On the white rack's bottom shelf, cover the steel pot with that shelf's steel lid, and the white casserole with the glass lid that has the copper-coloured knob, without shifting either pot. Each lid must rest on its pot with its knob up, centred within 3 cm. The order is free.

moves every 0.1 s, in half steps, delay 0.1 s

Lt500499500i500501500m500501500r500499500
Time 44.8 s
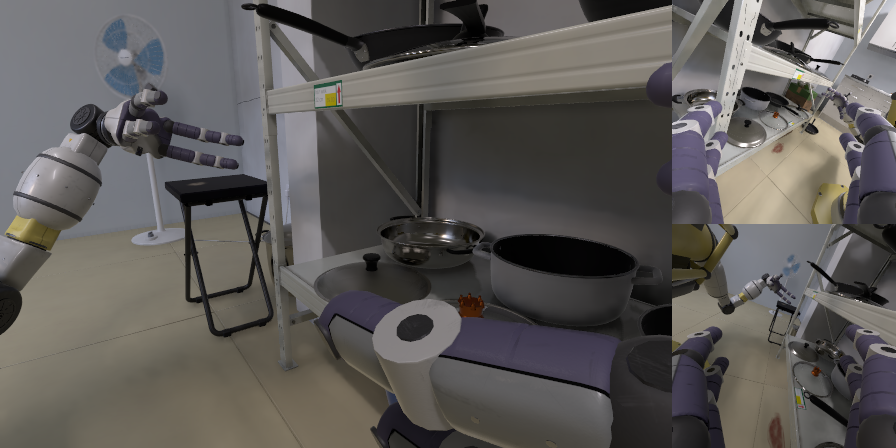C515 R531514298453507588581463547202t529383735i529616735m471616735r471384735e500575158 L428506470590507456462461416202t529617735i529383734m471383734r471617734e313587438

L504504491500498502500t500488500i500512500m500512500r500488500
L510512479503494505500i500512500m500512500r500488500
L515520466508486508500t500490500i500511500m500511500r500489500
L520528450511478512500t500494500i500511500m500511500r500489500
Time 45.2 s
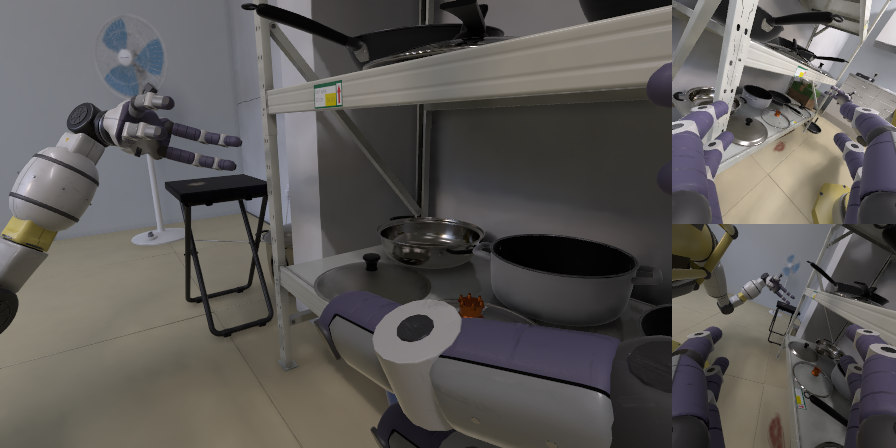C515 R531514298453507588581463546202t529383735i529616735m471616735r471384735e500575158 L429508467591510459466461414185t529605735i529395735m471395735r471605735e312588437

L532534444512474510500t500495500i500511500m500511500r500489500
L548540442512478508500t500494500i500511500m500511500r500489500e492528446
L558544446510486506500t500493500i500511500m500511500r500489500e509526457
L564544447508492506500t500492500i500511500m500511500r500489500e517522465
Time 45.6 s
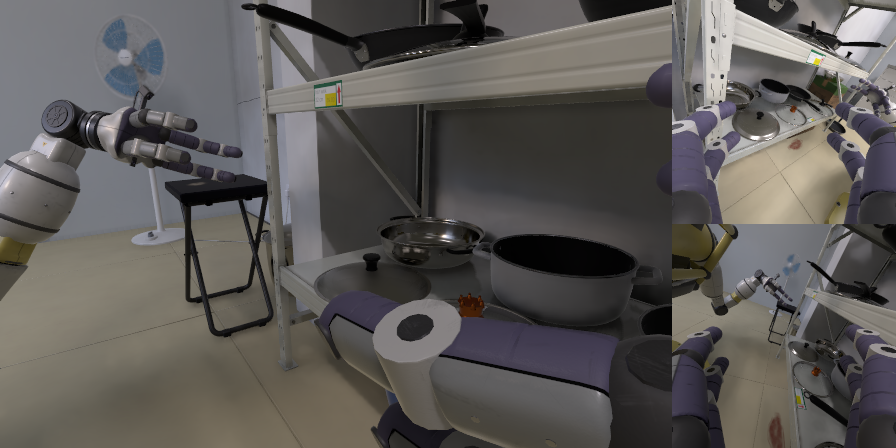C515 R531514298453507588581463547202t529383735i529616735m471616735r471384735e501575158 L438516456595521477485467407164t529597735i529408735m471408735r471592735e307592427

L569546450505496505500t500492500i500511500m500511500r500489500e522520470
L569544454505498503500t500492500i500511500m500511500r500489500e526520470
L572546457507496503500t500491500i500512500m500512500r500489500e532522468
L576546462508494500500t500491500i500512500m500512500r500488500e535524465
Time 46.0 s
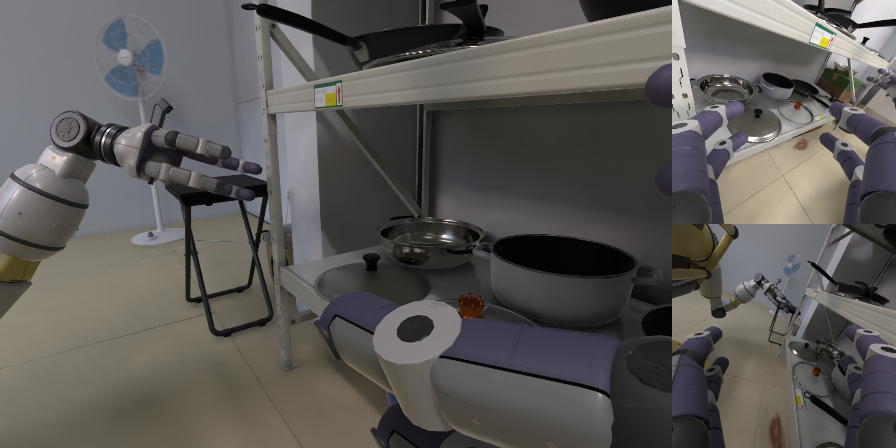C515 R531514298452507588580463547202t529383735i529616735m471616735r471384735e501575158 L453526446595525482490472405139t529587735i529422735m471422735r471578735e311597420

L578548472510494500500t500491500i500512500m500512500r500488500e538524461
L576548481510492500500t500490500i500512500m500512500r500488500e542524458
L575548489512490499500t500490500i500511500m500511500r500489500e541522456
L580556498515488501500t500490500i500505500m500505500r500495500e543522453
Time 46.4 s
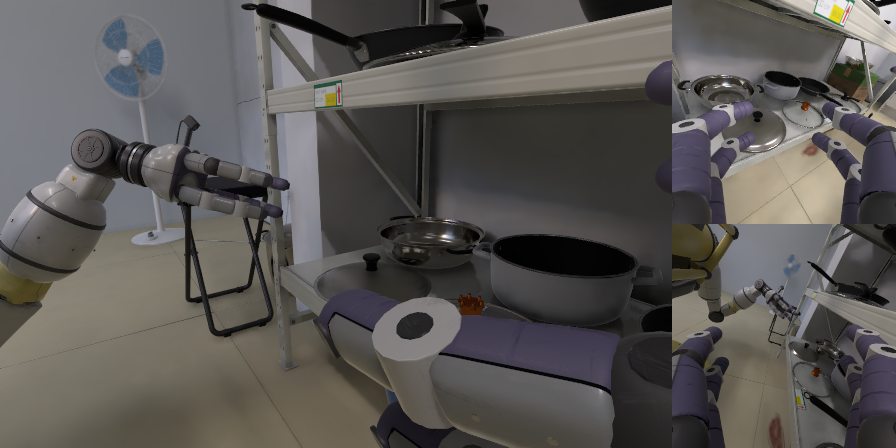C515 R531514298452507588580463547202t529383735i529616735m471616735r471384735e501575158 L470537440596526490495480402111t529574735i529437735m471437735r471563735e320602412

L576550510516486500500t500489500i500503500m500503500r500496500e541518456
L576554518516486500500t500489500e542516460
L568552521515488501500t500498499i500507499m500507499r500493499e537514465
L561550527513488501500t500492498i500517497m500517497r500484497e535510472
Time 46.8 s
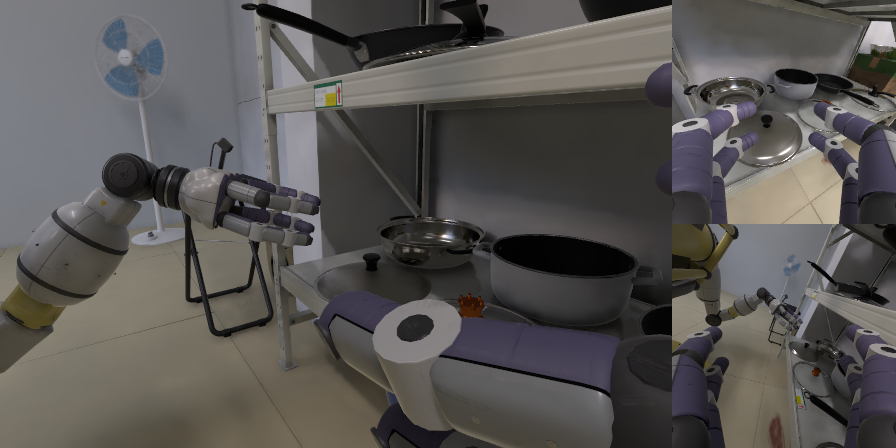C515 R531514298452507588580463547202t529383735i529616735m471616735r471384735e501575158 L487548443596527502504491400093t529560735i529441735m471441735r471558735e329606403

L551542527511490502500t500496499i500505499m500505499r500496499e530506479
L543540527509492502500t500498501i500494501m500494501r500506501e525504484
L537534527e521502491
L530532526502496502500
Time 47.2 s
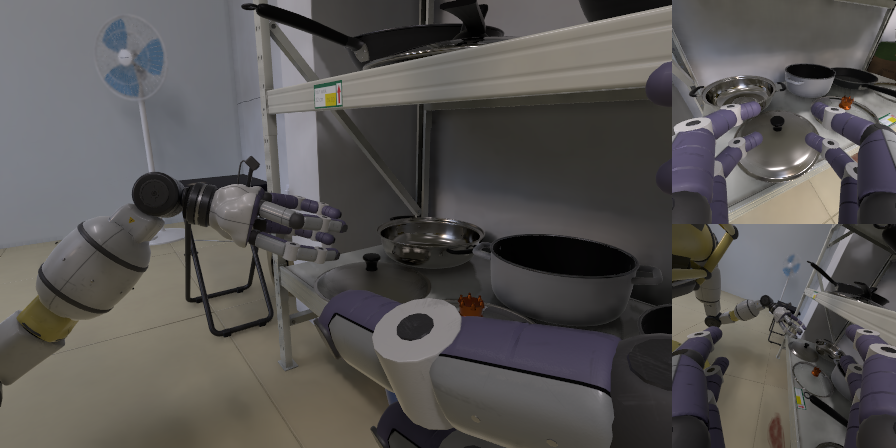C515 R531514298452507588581463547202t529383735i529616735m471616735r471384735e501575158 L498557449596527509510499400086t529558734i529446734m471446734r471554734e335607399

L522522518
L513514511
L506508507
L502502502
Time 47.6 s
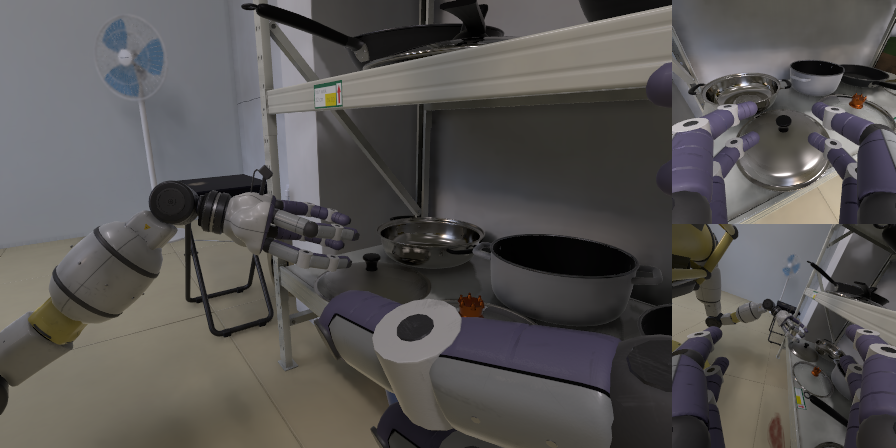C515 R531514298452507588581463547202t529383735i529616735m471616735r471384735e500575158 L503561453596528510511500401090t529558735i529443735m471443735r471557735e338607400

hold
hold
L502502500t500498500i500501500m500501500r500499500
L515510501t500488500i500512500m500512500r500488500
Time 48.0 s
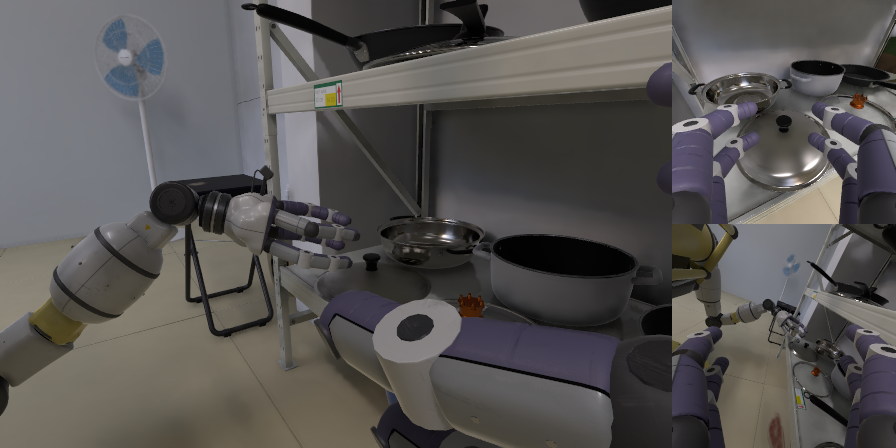C515 R531514298453507588581463547202t529383735i529616735m471616735r471384735e500575158 L503561453595528511511500401090t529558735i529443735m471443735r471557735e338607400

L531518503t500488500
L551526507t500487500i500512500m500512500r500488500e534502494
L559530507t500487500i500512500m500512500r500488500e543500492
L555526506t500488500i500512500m500512500r500488500e540500495
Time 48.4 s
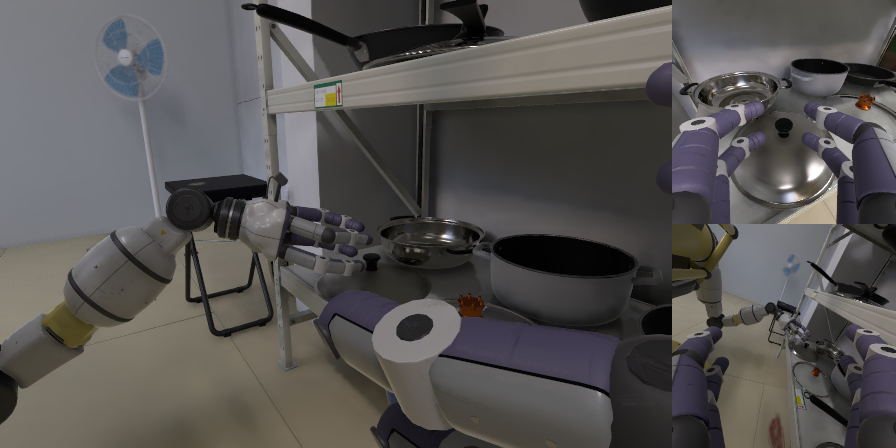C515 R531514298452507588581463547202t529383735i529616735m471616735r471384735e500575158 L512566453596528510511500401062t529543735i529455735m471455735r471545735e343607399

L542512505t500494498i500509498m500509498r500491498e532500497
L523506501t500497500i500504500m500504500r500496500
Lt500493498i500508498m500508498r500492498
Lt500487497i500516496m500516496r500484496
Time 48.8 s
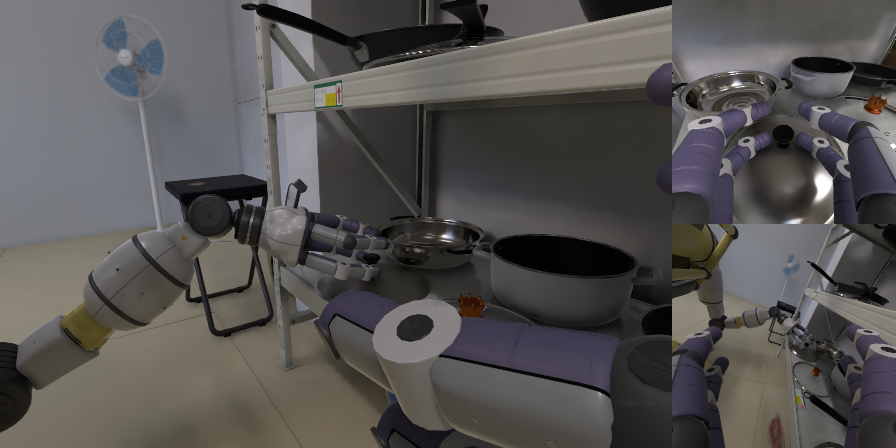C515 R531514298452507588581463547202t529383735i529616735m471616735r471384735e501575158 L519569454595528510511500401042t529534734i529466734m471466734r471534734e350607399

Lt500501501i500499501m500499501r500501501
Lt500499502i500500502m500500502r500500502
L502498502t500500502i500504503m500494503r500506503
Lt500496500
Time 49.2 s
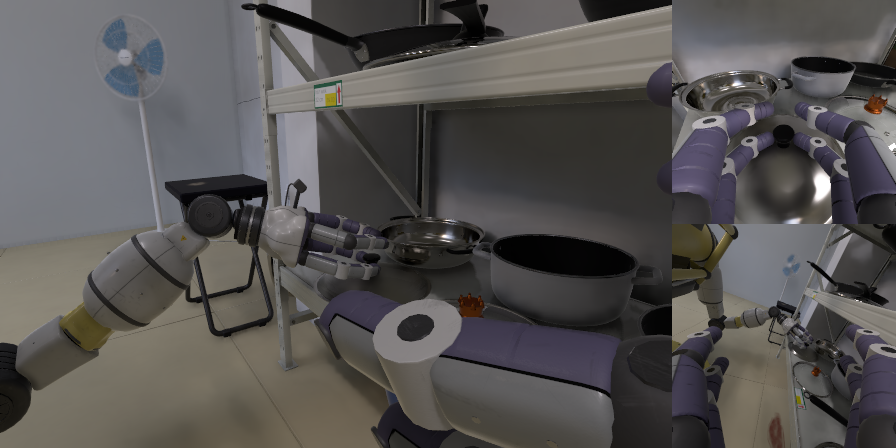C515 R531514298453507588581463547202t529383735i529616735m471616735r471384735e500575158 L519569454595528511511500401032t529528735i529471734m471471734r471529734e349607399

L502500500t500495500i500505500m500498500
Lt500495500i500503500r500501500
Lt500499500m500502500r500498500
Lt500498499i500506498m500508498r500493498
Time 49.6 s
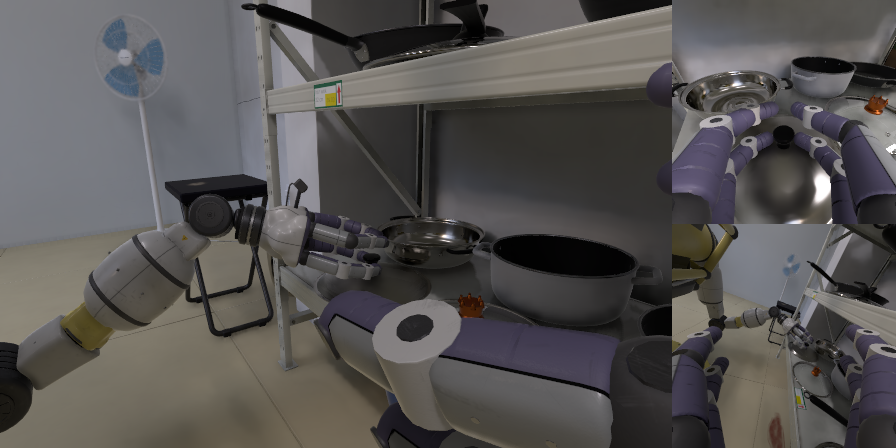C515 R531514298453507588581463546202t529383735i529616735m471616735r471384735e500575158 L519569454595528511511500401018t529522734i529479735m471469734r471531735e350607399

Lt500499500i500501500m500504500r500495500
Li500499500m500504500r500495500
Lm500503501r500497501
Lm500504500r500496500
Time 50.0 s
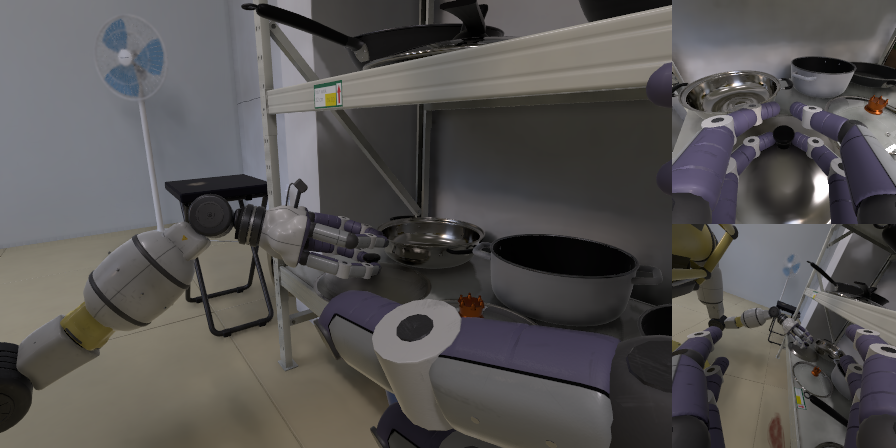C515 R531514298453507588581463547202t529383735i529616735m471616735r471384735e500575158 L519569454595528511511500401015t529521734i529480734m471474734r471525734e350607399

Li500501500m500499500r500499500
Lt500497499i500505498m500504498r500495498
L500498500t500494498i500510497m500509497r500491497
L498492498t500493497i500510496m500511496r500489496
L495484495i500506498m500509497r500491497
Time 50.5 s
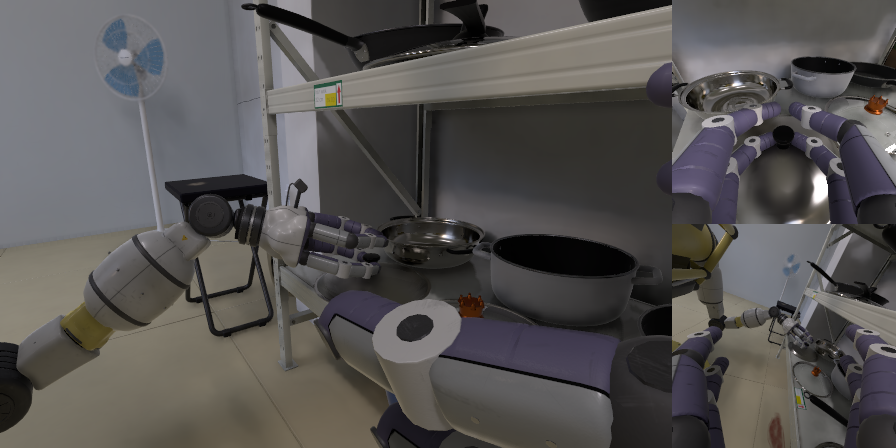C515 R531514298453507588581463547202t529383735i529616735m471616735r471384735e500575158 L519569454595528511511500401008t529518733i529484733m471476734r471523734e350607399

L486482485t500505502i500491503m500503501r500498500
L478488476m500504501
L473488469r500497500e480508476
L467486464m500505500r500496500e477508472
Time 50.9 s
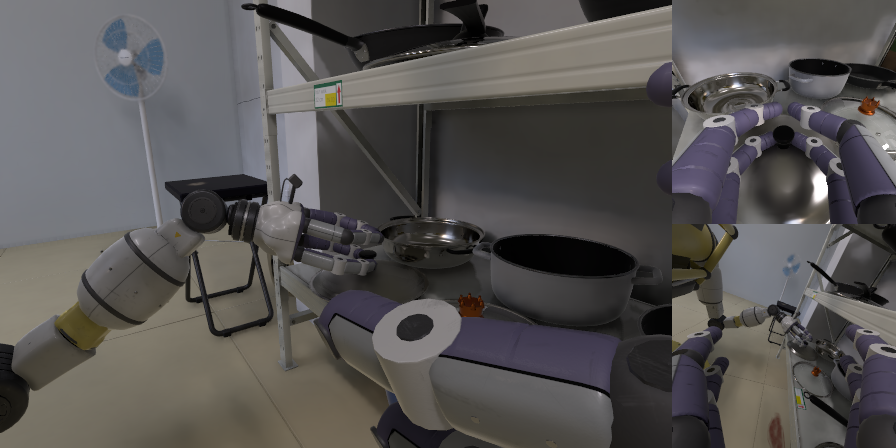C515 R531514298453507588581463546202t529383735i529616735m471616735r471384735e500575158 L516566451595528511511500401011t529519734i529482734m471476736r471524735e348607398

L473482471m500506498r500495499e483504481
L481474478m500506498r500494498e494502493
L489464488r500493498e510498508
L497454495m500506498e522496518
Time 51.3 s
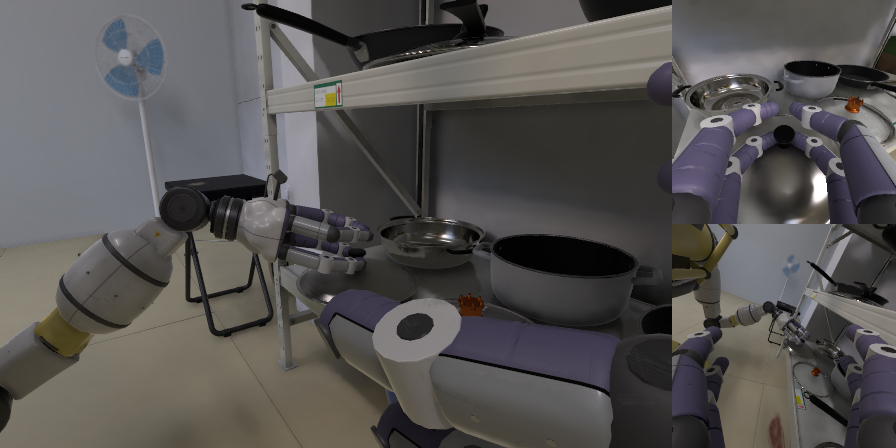C515 R531514298453507588581463546202t529383735i529616735m471616735r471384735e500575158 L510561445595528511512500401016t529521734i529479735m471477736r471524736e345609393

L500446498r500492497e530492526
L500444500m500507497e533492527
L500452500r500491497e530492524
L502464500r500491497e523494519
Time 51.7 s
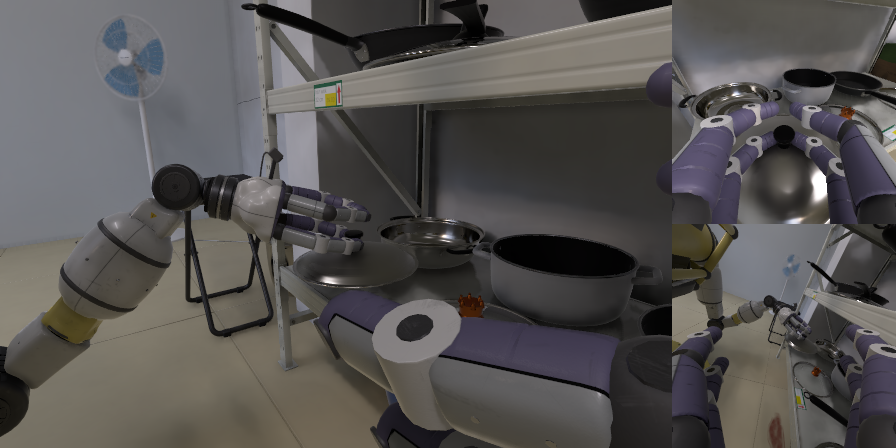C515 R531514298452507588581463547202t529383735i529616735m471616735r471384735e500575158 L509550444595528511512500401016t529521734i529479735m471477736r471524736e351607397

L502482500m500508497r500490497e512498510
hold
L500498500m500509496r500490496
Lr500489496
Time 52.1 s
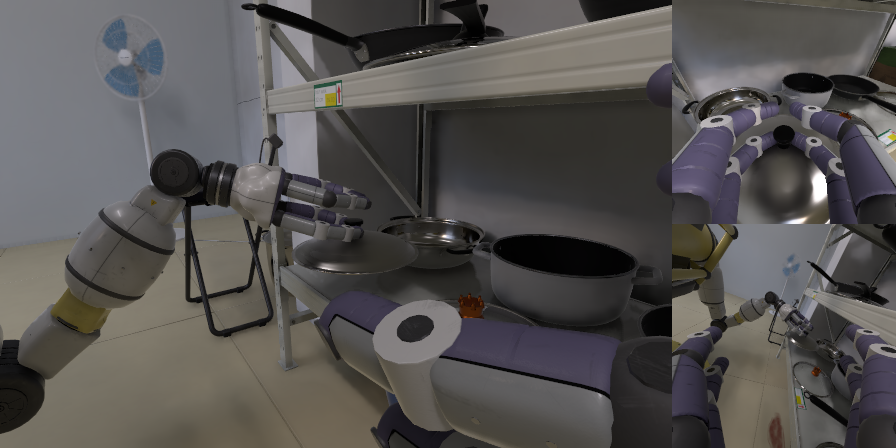C515 R531514298453507588581463547202t529383735i529616735m471616735r471384735e500575158 L510546444595528511511500401016t529521734i529479735m471477735r471523736e355606400

L500498502m500510496
L511500512r500489496
L524500523502498500500
L538500541502494500500m500511496r500488495e535492511
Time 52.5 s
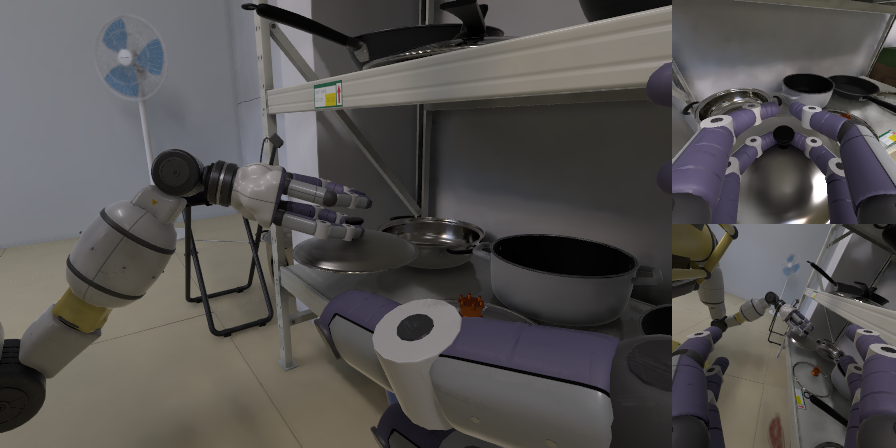C515 R531514298453507588581463547202t529383735i529616735m471616735r471384735e500575158 L511545445595528511511500401016t529521734i529479735m471477735r471523735e355606401

L552498556500492500500e550488513
L562498566500492500500m500512496e558482522
L567498569500492500500e561480523
L567500571500490498500m500513496r500487495e560480521
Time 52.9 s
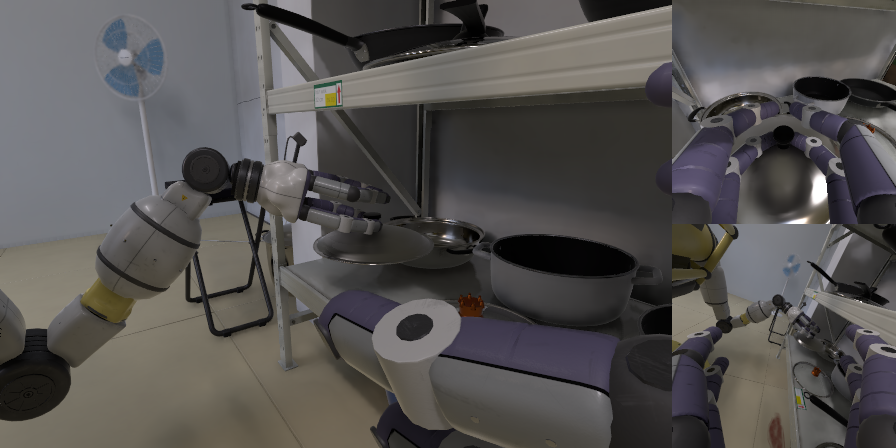C515 R531514298452507588581463547202t529383735i529616735m471616735r471384735e500575158 L522546457595528515515500401016t529521734i529479735m471477735r471522735e365603405

L567500571502490498500e559478517
L568500573502488500500m500514496e561474517
L567496571502488500500e561472517
L567498569500488500500r500486495e561470515
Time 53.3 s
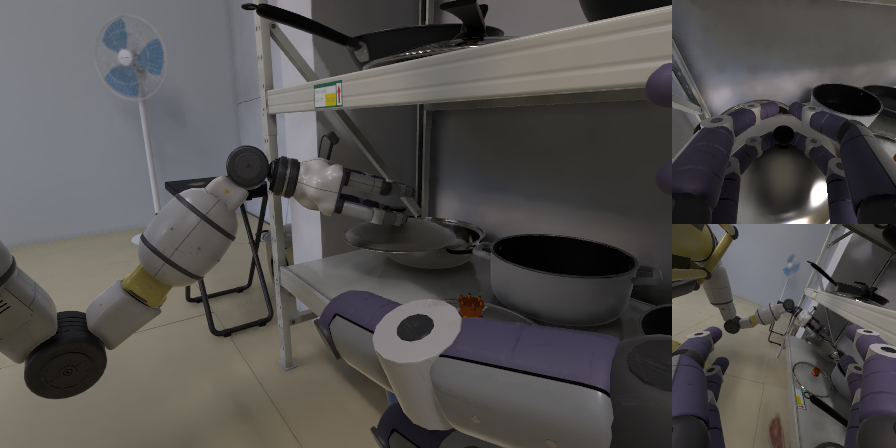C515 R531514298452507588581463547202t529383735i529616735m471616735r471384735e501575158 L538546473594528520521500402016t529521734i529479735m471477735r471522735e379597411

L565500569500488500500m500515495e559470515
L560498564502490498500e552470513
L549500553502492500500r500485495e543474509
L536500541502492500500
